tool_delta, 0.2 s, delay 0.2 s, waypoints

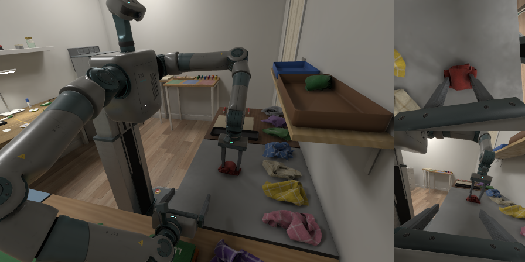R -53 523 500, 27 24 93, 96 1 -28, 125. L 135 590 743, -4 100 2, -94 -5 35, 62. Camera 1377, -2 46 89, 100 5 0

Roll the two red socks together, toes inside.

R500500500500500500500 L500502504514500500500
